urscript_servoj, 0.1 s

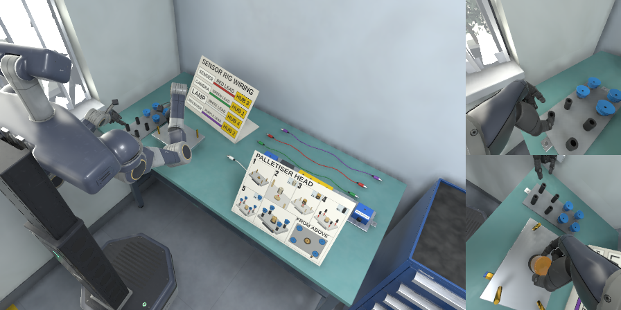R joints -1 54 -34 57 39 -94 -45, 548 -33 106, -10 -37 -92, 21 90 -38, 26, tips 17 18 124, 16 74 125, 6 44 63, -10 41 57, -22 41 51. L joints -22 -7 19 113 -23 -65 80, 474 257 86, 49 -23 -84, -44 -90 -1, 23, tips 15 -20 124, 15 -74 126, 6 -44 74, -10 -40 66, -21 -39 60. Torso joints 661. Base. Camera -297 -754 1176, 59 29 -76, 48 -88 4
servoj([-0.0257, 0.9464, -0.5945, 0.9875, 0.6764, -1.6397, -0.7767]) # right
rq_move(185) # right
set_thumb([0.017, 0.018, 0.124]) # right
set_index([0.016, 0.074, 0.125]) # right
set_middle([0.006, 0.044, 0.063]) # right
set_ring([-0.010, 0.041, 0.057]) # right
set_little([-0.022, 0.041, 0.051]) # right
servoj([-0.3755, -0.1168, 0.3383, 1.9721, -0.4000, -1.1345, 1.3931]) # left
rq_move(193) # left
set_thumb([0.015, -0.020, 0.124]) # left
set_index([0.015, -0.074, 0.126]) # left
set_middle([0.006, -0.044, 0.074]) # left
set_ring([-0.010, -0.040, 0.066]) # left
set_little([-0.021, -0.039, 0.060]) # left
set_torso([0.661])
set_base([0.000, 0.000, 0.0000])

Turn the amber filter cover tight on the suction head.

servoj([-0.0339, 0.8999, -0.5510, 1.0580, 0.5244, -1.6186, -0.3219]) # right
rq_move(225) # right
set_thumb([0.017, 0.039, 0.119]) # right
set_index([0.018, 0.054, 0.120]) # right
set_ring([-0.010, 0.043, 0.056]) # right
set_little([-0.021, 0.042, 0.051]) # right
set_index([0.015, -0.073, 0.126]) # left
set_middle([0.006, -0.043, 0.073]) # left
set_ring([-0.010, -0.041, 0.066]) # left
set_little([-0.022, -0.039, 0.059]) # left
set_base([0.000, 0.000, -0.0004])
